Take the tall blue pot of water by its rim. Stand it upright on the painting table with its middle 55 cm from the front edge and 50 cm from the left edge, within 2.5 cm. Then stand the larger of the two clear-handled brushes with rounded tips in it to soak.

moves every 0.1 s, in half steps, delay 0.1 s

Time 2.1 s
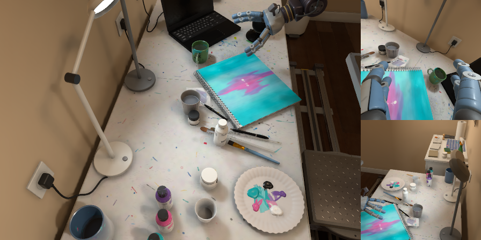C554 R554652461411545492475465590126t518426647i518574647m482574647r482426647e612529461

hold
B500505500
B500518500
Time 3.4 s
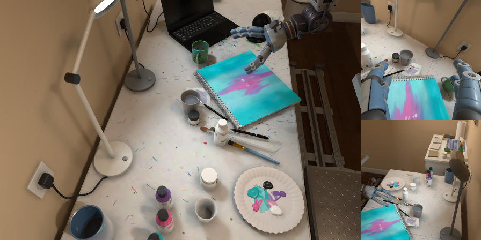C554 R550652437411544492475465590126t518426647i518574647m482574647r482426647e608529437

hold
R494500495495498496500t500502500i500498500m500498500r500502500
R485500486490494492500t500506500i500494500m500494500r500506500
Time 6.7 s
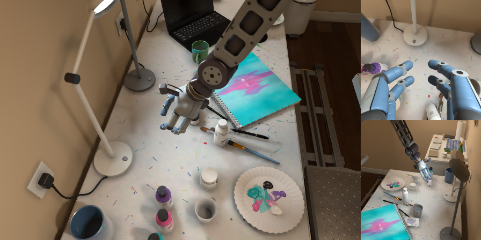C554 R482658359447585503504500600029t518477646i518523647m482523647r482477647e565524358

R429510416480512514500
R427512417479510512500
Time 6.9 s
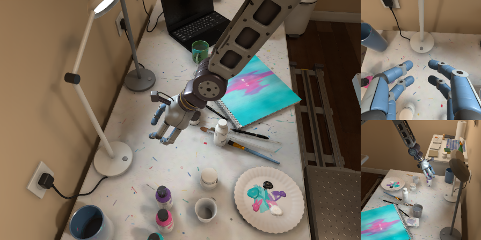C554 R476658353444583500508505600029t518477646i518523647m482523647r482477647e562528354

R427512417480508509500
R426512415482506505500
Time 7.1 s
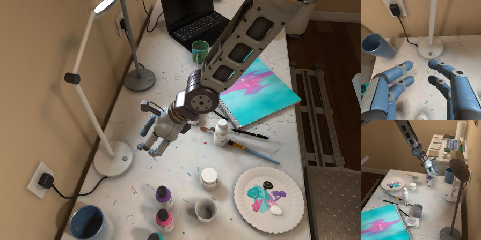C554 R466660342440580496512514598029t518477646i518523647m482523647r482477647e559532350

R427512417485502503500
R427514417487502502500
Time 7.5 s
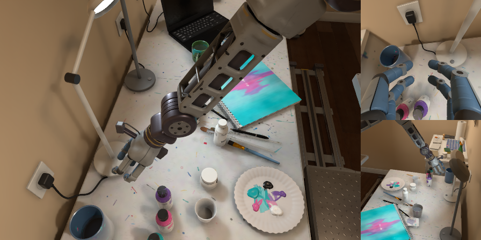C554 R451663325439579489513524596029t518477646i518523647m482523647r482477647e553544343

R430514417495498496500
R434514424497498495500
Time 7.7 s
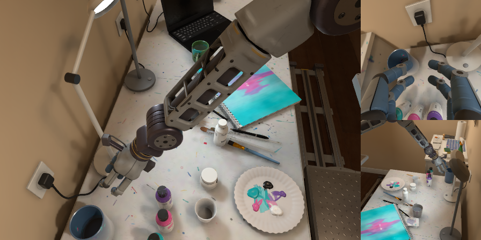C554 R445664318440579487513525596029t518477646i518523647m482523647r482477647e551552339

R450512440
R464506459497498500500
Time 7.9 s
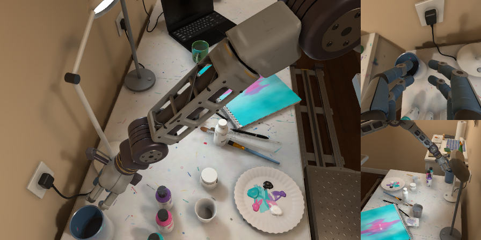C554 R439666311442580486513526596029t518477646i518523647m482523647r482477647e549559336

R482502478
R493502493
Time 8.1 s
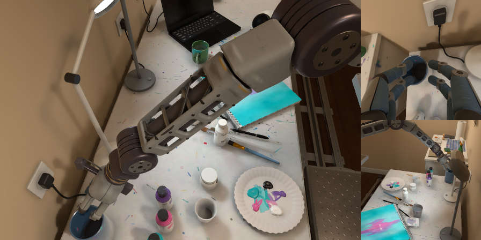C554 R436666307442580486512526596029t518477646i518523647m482523647r482477647e548562335

hold
hold
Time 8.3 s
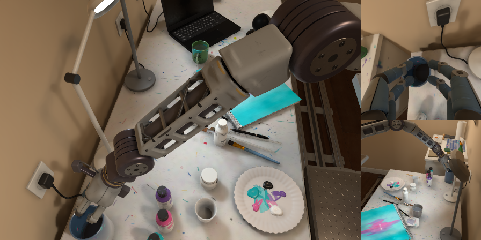C554 R435666307442580485512526596029t518477646i518523647m482523647r482477647e548563334

hold
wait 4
R491518509
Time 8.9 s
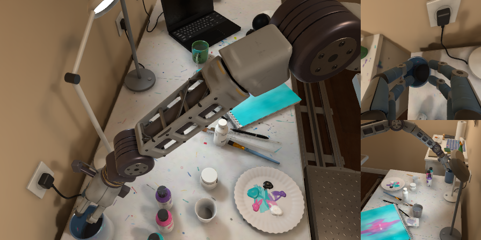C554 R435666307442580485512526596029t518477646i518523647m482523647r482477647e548562335

R484538516500502500500
R484560516
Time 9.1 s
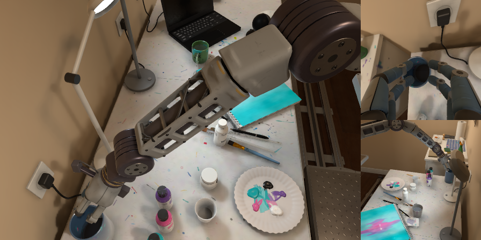C554 R434669308442580485512526596029t518477646i518523647m482523647r482477647e547566335

R489564508
R493558505
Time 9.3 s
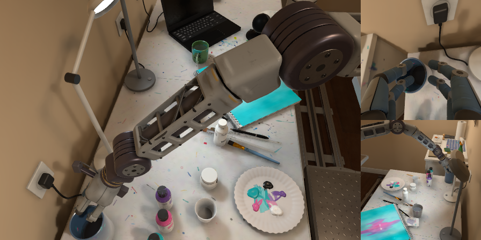C554 R433677309442580486513526596029t518477646i518523647m482523647r482477647e545573336

R498542501
R500518500
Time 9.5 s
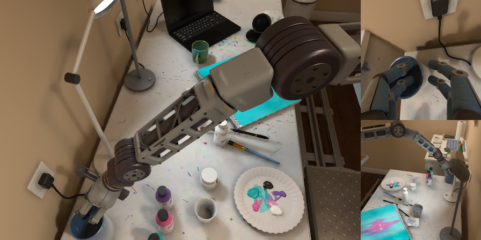C554 R432681310442580486513526596029t518477646i518523647m482523647r482477647e545577336

R500508500
hold
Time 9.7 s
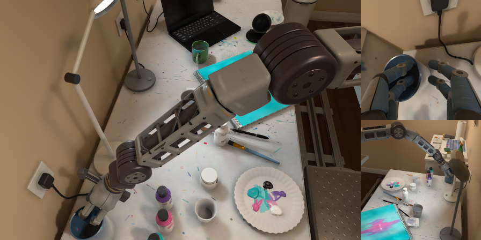C554 R432682310442580486513526596029t518477646i518523647m482523647r482477647e545577336

Rt500501500i500498500m500498500r500502500
Rt500504500i500495500m500495500r500505500
hold
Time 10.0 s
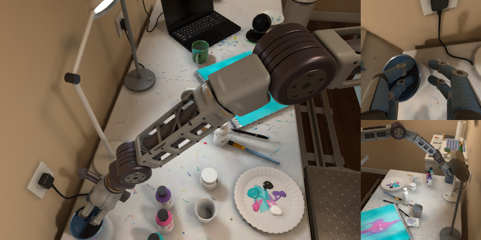C554 R432682310442580486513526596027t518478646i518521647m482521647r482479647e545577336

Rt500504500i500495500m500495500r500505500
Rt500504500i500495500m500495500r500505500
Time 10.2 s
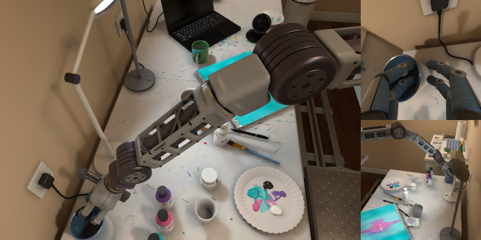C554 R432682310442580486513526596022t518481646i518519647m482519647r482481647e545577336

Rt500504500i500495500m500495500r500505500
Rt500504500i500495500m500495500r500505500
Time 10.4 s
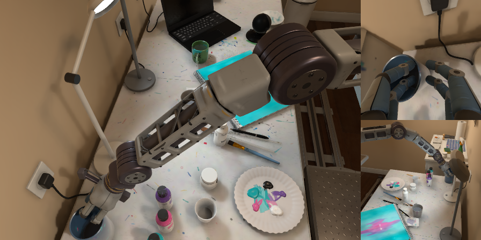C554 R432682310442580486513526596017t518483646i518516647m482516647r482484647e545577336

Rt500499500i500495500m500499500r500505500
Ri500495500r500505500
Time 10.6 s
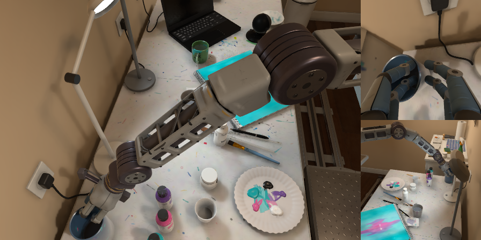C554 R432682309442580486513526596013t518483647i518512647m482515647r482488647e545577336

Ri500495500r500505500
R500500500i500495500r500505500
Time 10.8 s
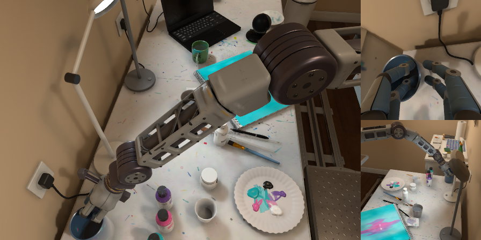C554 R432682310442580486513526596013t518482647i518510647m482515647r482490647e545577336

Ri500495500r500505500
R500500500t500506498i500494497m500492497r500506497
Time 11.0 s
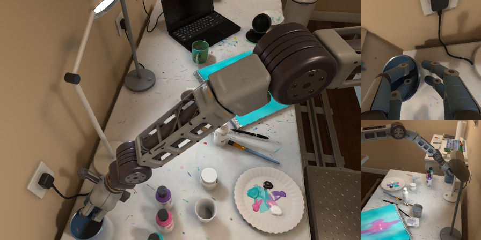C554 R432682310442580486513526596009t518481647i518507647m482515647r482493647e545577336

Rt500513496i500486492m500482493r500514492
Rt500515494i500484490m500479491r500517490
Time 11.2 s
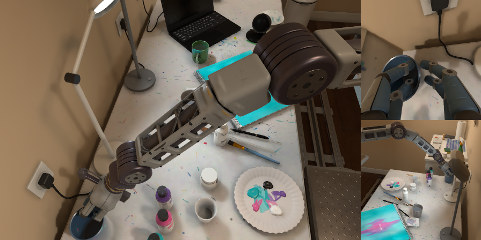C554 R432682309442580486513526596005t518482646i518504645m482513646r482495646e545577336

Rt500515494i500483490m500477489r500519489
Rt500517492i500480488m500474487r500523486
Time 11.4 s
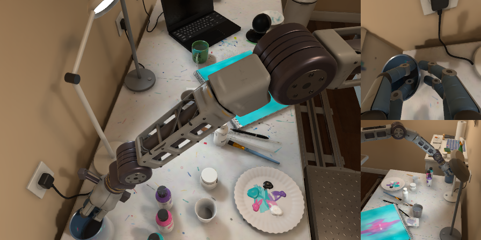C554 R432682310442580486513526596002t518485646i518502644m482512646r482495645e545577336

Rt500519491i500477486m500472484r500526483
Rt500521489i500475483m500469481r500530480
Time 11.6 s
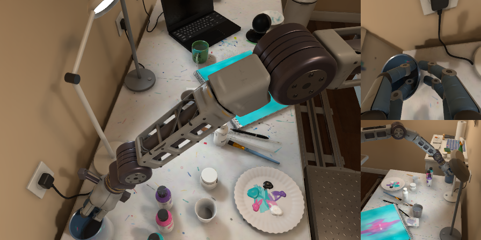C554 R432682310442580486513526596001t518485646i518502644m482511646r482495645e545577336

Rt500523488i500472481m500466479r500532477
hold
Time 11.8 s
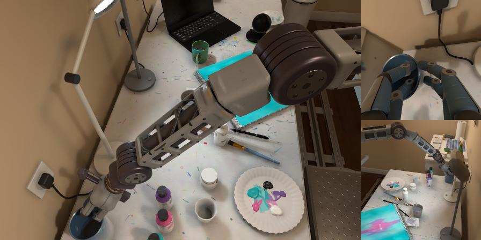C554 R432682310442580486513526596000t518486645i518502644m482511645r482495645e545577336

Rt501523488
R500496500i500473481
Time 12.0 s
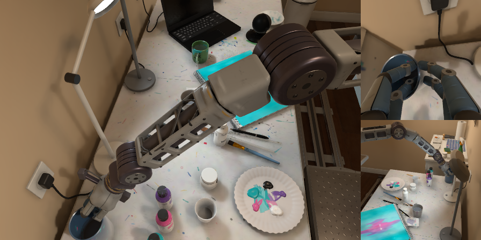C554 R432682310442580486513526596000t518486645i518501644m482511645r482495645e545578336

hold
hold
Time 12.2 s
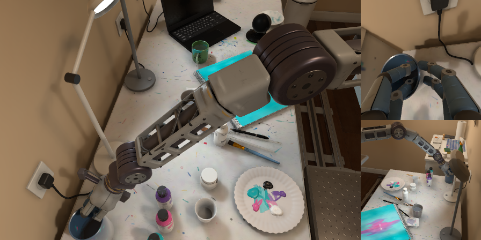C554 R432682310442580486513526596000t518486645i518502644m482511645r482495645e545577336

R499480498
R501460502
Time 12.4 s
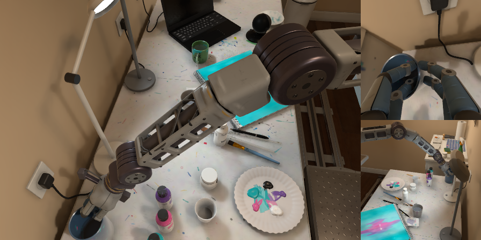C554 R432682310442580486513526596000t518486645i518501644m482511645r482495645e545577336

R506438513498502501500
R513434530499504498500r500533476
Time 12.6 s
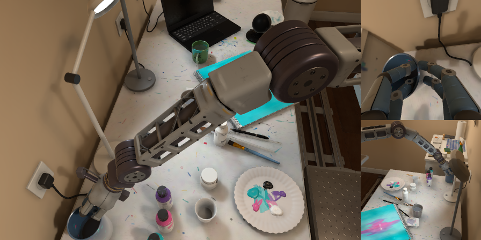C554 R432678310442580486513526596000t518486645i518501644m482511645r482495645e546571336

R524446559499508498500
R535470585499512498500
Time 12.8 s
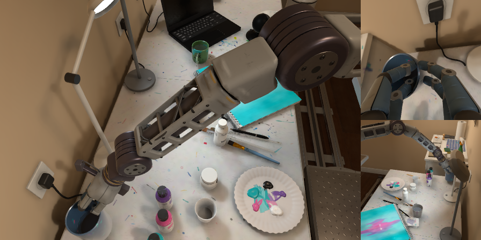C554 R434671314442580487515526596000t518486645i518501644m482511645r482495645e547564339

R543488599499512498500
R540492599499512498500
